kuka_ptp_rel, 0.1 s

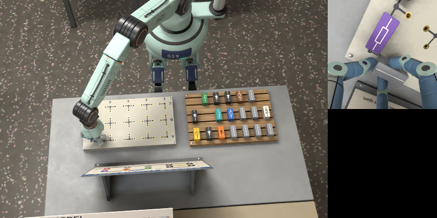R joints 37 54 64 6 55 -131, 493 -386 842, -1 1 -100, -2 100 1, 23, tips 0 -18 145, 17 10 145, -17 10 145. Torso joints 270. Base. Camera 1230 -128 2478, -46 2 -89, 7 100 -1

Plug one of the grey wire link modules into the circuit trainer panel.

PTP_REL {A1 -0.03, A2 0.44, A3 -0.15, A4 0.02, A5 -0.28, A6 -0.01}
GRIP(7.8)
